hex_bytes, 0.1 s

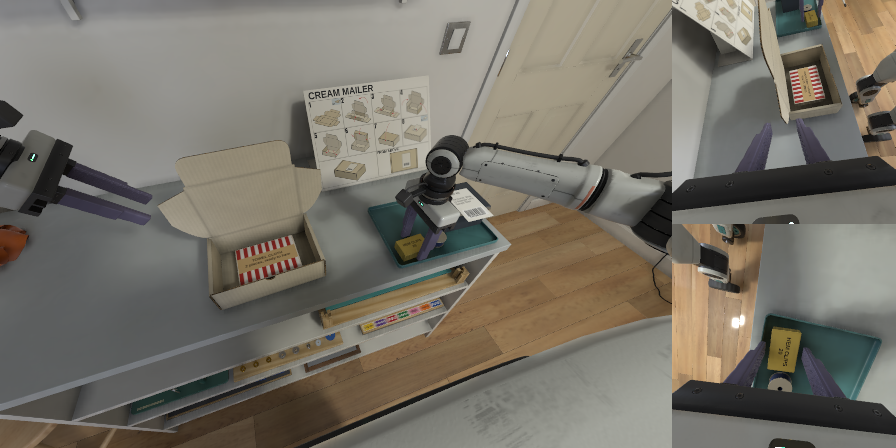R 202 512 391, 0 100 0, -35 0 94, 68. L -380 339 348, 51 81 28, 35 10 -93, 45. Base. Head -18 48. Camera 543, 0 74 67, 100 0 0

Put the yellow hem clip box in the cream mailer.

800800800800800800C87800800800800800800A5D800800800800800
